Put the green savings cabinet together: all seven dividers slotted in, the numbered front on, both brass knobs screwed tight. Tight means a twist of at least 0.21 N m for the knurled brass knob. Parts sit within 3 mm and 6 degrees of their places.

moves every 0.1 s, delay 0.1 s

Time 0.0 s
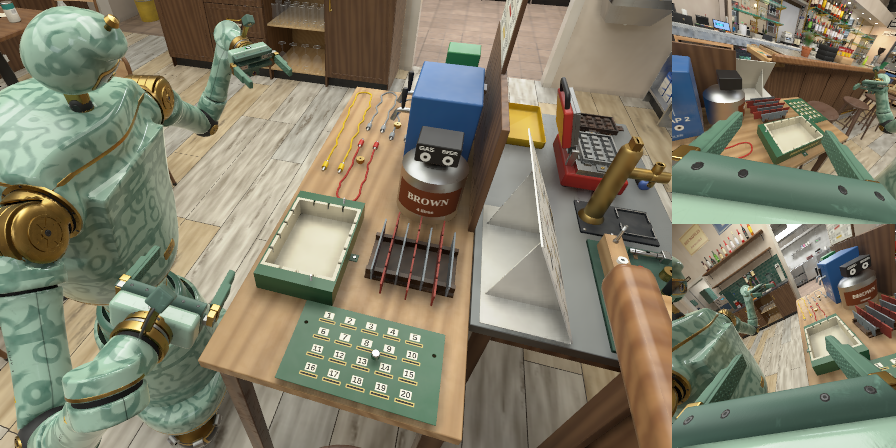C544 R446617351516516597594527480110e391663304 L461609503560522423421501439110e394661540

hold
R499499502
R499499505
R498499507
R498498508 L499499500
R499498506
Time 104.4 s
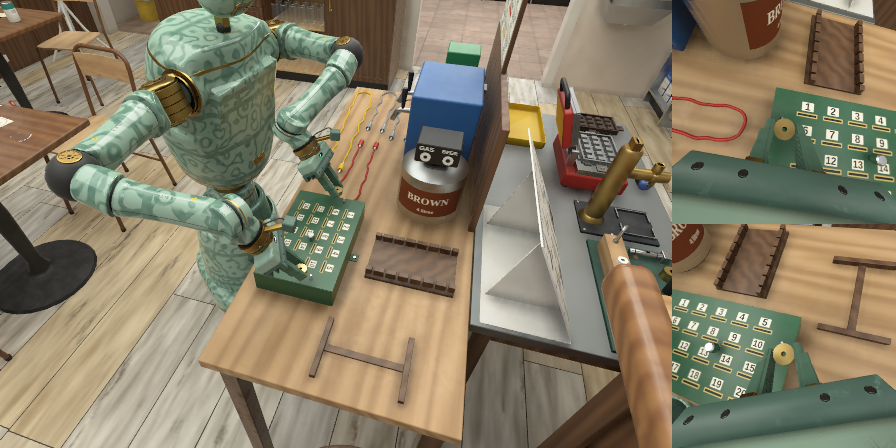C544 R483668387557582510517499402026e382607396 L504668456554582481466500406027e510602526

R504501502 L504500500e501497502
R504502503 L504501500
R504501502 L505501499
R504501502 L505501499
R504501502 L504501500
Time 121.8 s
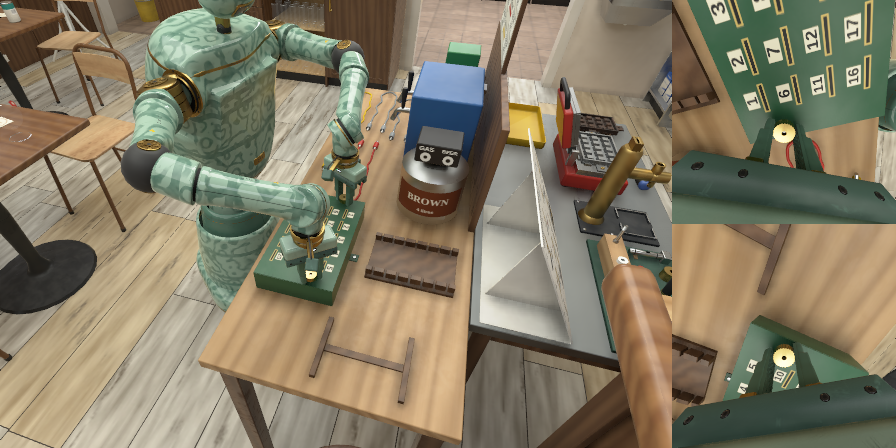C544 R487675388500600499405500468026e417602397 L508675456501600501431500573026e511604526

R499499503501518500500 L499499501500518500500
R499499503501518500500 L499499501500518500500
R499499503501518500500 L498499500500517500500e500503500
R499499503501518500500 L498499500500517500500
R499499503501517500500 L498499501500518501500
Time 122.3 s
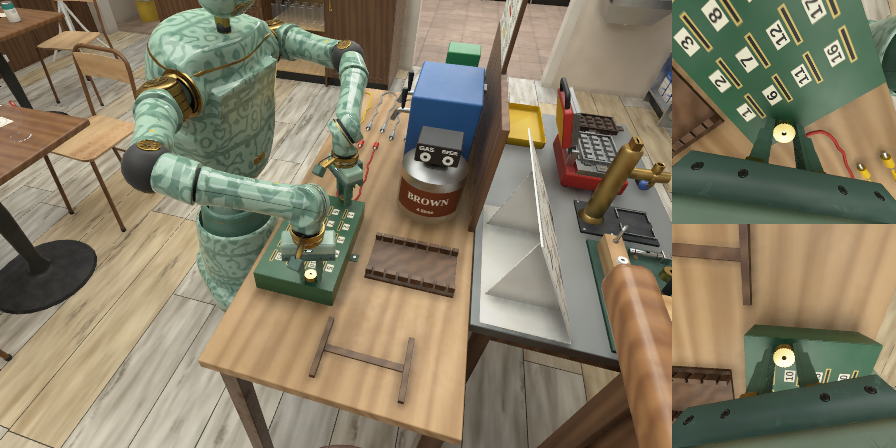C544 R487675388500600499400500503026e417602397 L508675456501600501459500591026e511604526

R499499503501517500500 L498499501500518501500
R499499503501517500500 L498499501500517500500
R499499503501518500500 L498499501500517500500
R499499503501518500500 L498499501501518500500
R499499503501517499500 L499499501501518500500
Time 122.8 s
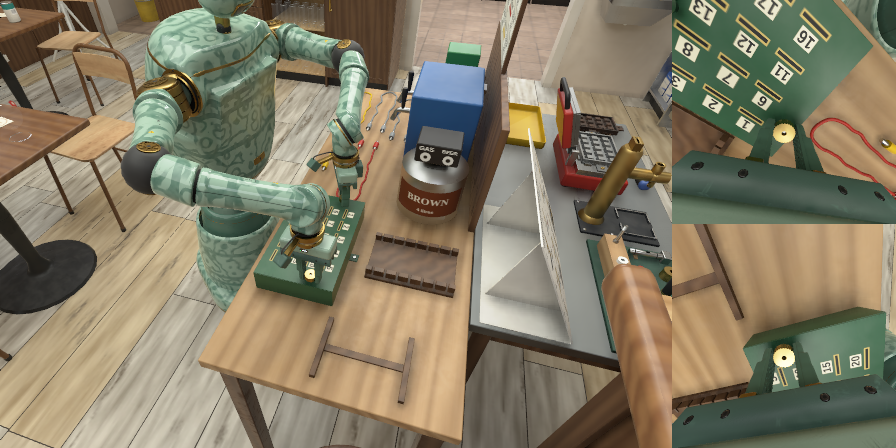C544 R486675388500600499407500536026e416603397 L508675456501600501492500600026e511604527

R499499503501518499500 L499499501500517500500
R500499503501518500500 L499499501500517500500
R500499503501518500500 L499499501500518500500
R500499503501518500500 L499499501500518500500
R500499503501518500500 L498499501501518500500
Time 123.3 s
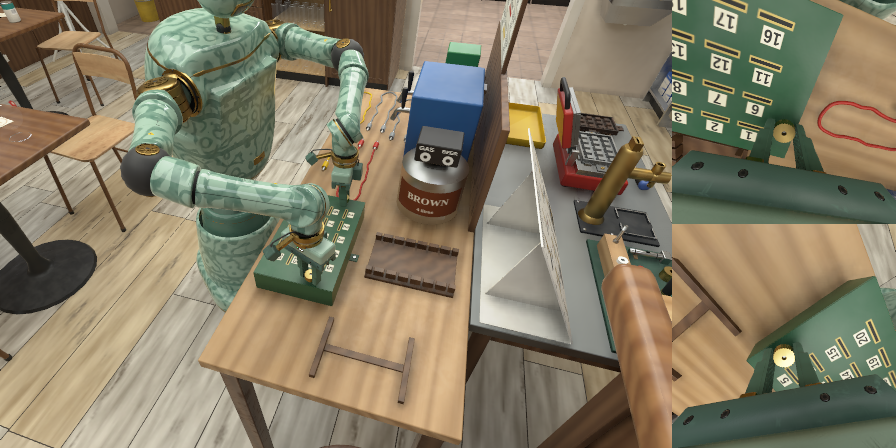C544 R486675388500600499425501566026e416604396 L508675456502600500526499597026e510603526

R500499503501517500500e500499500 L498499501501517500500
R500499503501520500500 L498499501500520501500
R500499503501533500500 L499499501500532501500
R500499503501546499500 L499499501500542500500
R500499502501552499500 L499499501500529500500
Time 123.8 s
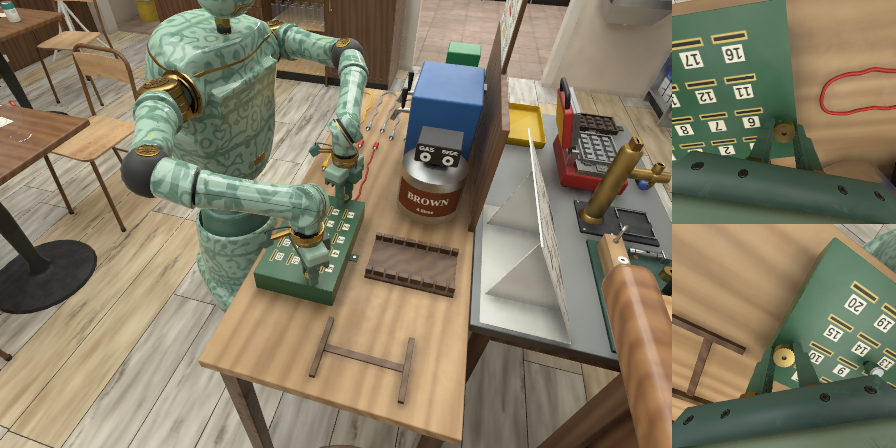C544 R486675388500600499466501594026e416605396 L508675456501600500568499574026e511602526

R500499502501551500500 L499499501500511500500
R500499502501532500500
hold
hold
hold
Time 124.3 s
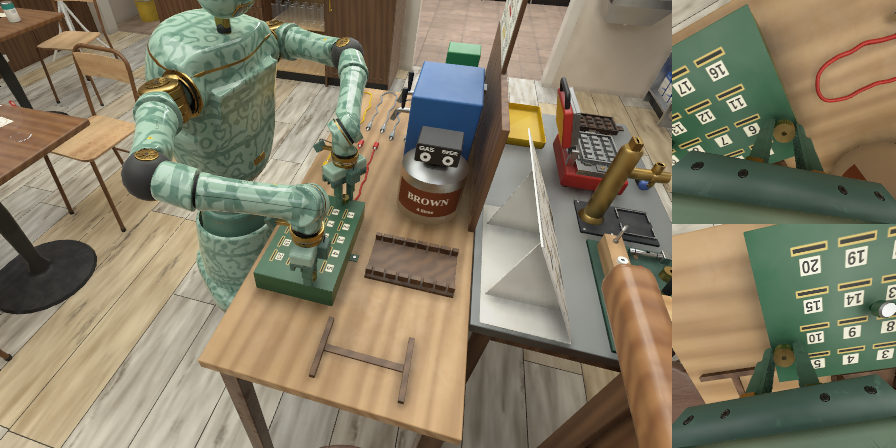C544 R486676388500600499523501597026e416607396 L508675456501600500580499560026e510602526

R500499502501500500514 L499500501500499500514
R500499502501496500511 L499501501500496499511
R500499501500477500500e501495501 L500500501500478499500
R500499500500458500500 L500499500500458500500
R500499500500449500500 L500499500499449500500
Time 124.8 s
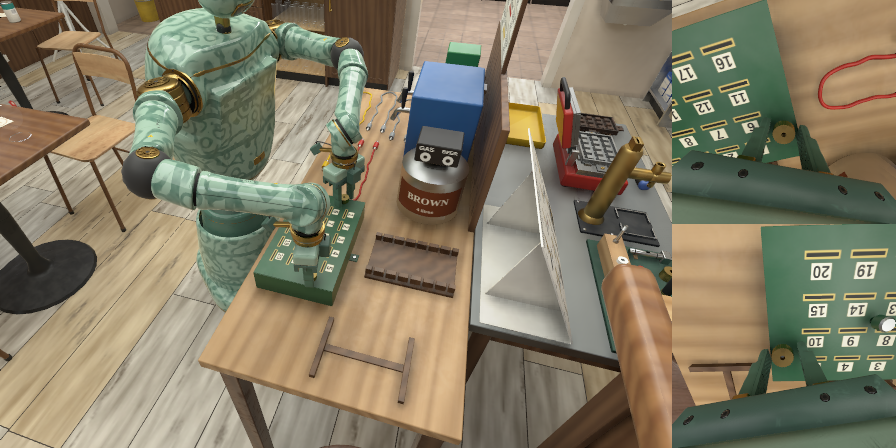C544 R486675389500600499500501600037e416606396 L508675456502600500564499577037e510602526

R499500500500447500500 L500500501499447500500
R499499501500447500500 L500500501499447500500
R499499501500448500500 L500499500500448500500
R500499500500448500500 L500499500500448500500
R500499500500447500500e503493501 L499500500499447500500e503507502
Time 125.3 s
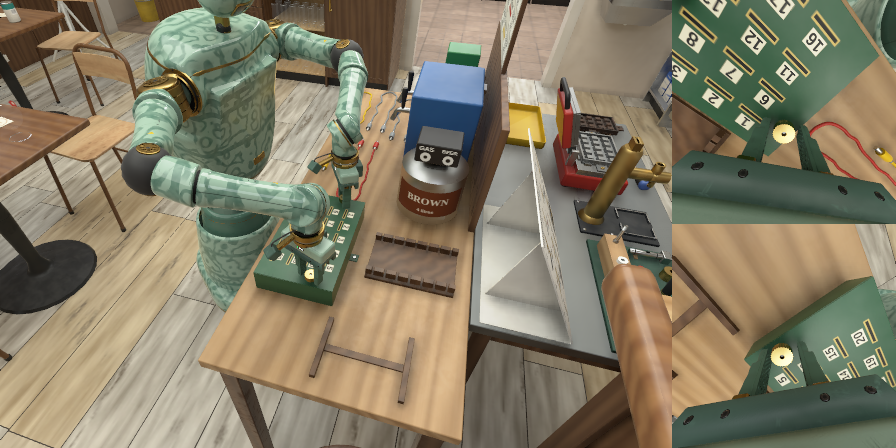C544 R486675389499600500416500554037e416604397 L508675456501600501470500595037e510603526

R500499501499447500500 L499500501499447500500
R500499501499448500500 L500499501500447500500
R499499500500447500500 L500499500500447500500
R499499500500447500500 L499499500499447500500
R500499500500447500500 L499499501499448500500
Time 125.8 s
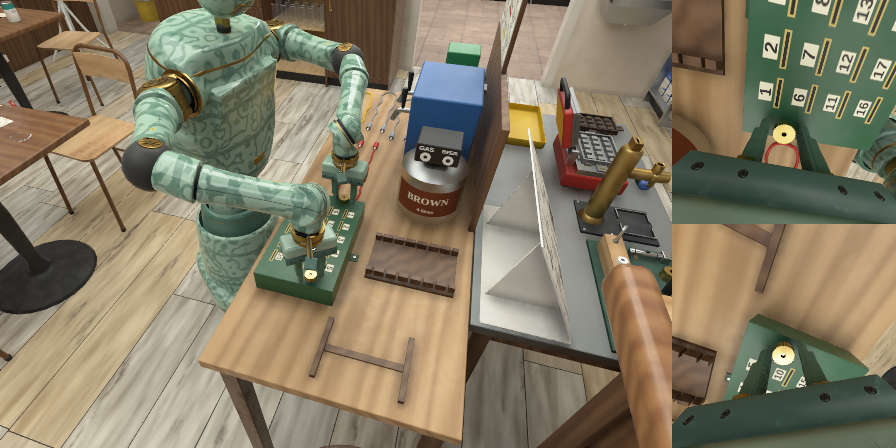C544 R486675389499600499410499457037e417602397 L508676456500600501403500525037e511606527

R500500501499447500500 L500500501500448500500
R499500500499448500500 L500500500500448500500
R499499500500448501500e502495501 L499499500500447500500
R500499500500448501500 L499499501500447500500
R500499500500447500500 L500500501499447499500
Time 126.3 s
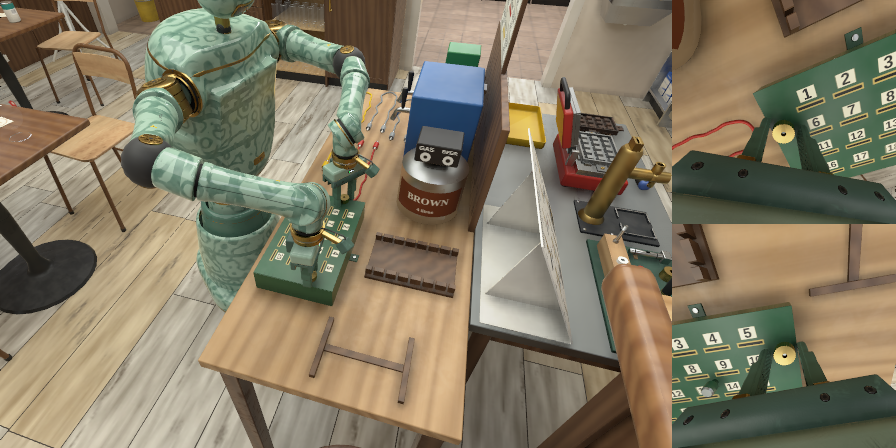C544 R486675389499600498487498401037e418600397 L508676456500600500427500432037e512608527

R500499501500447500500 L500500500499447499500e502509502
R500499500500448500500 L499499500500448500500
R500499500500448500500 L500499500500448501500
R499499501500447500500e500494501 L500499500499448500500
R499500501500447500500 L499500501499448500500
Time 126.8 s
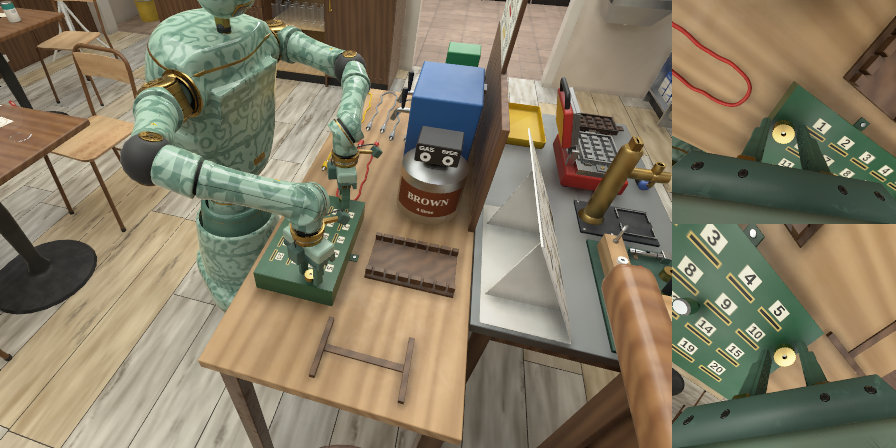C544 R486675389500600498577499436037e418599397 L508676456501600499518499402037e513612528

R500499501500447500500 L499500501500447500500
R500500500500448501500 L500500500500447500500
R500499500499451500500 L500499500500451500500
R500499501500470500500 L500499500500470500500
R499499501500490500500
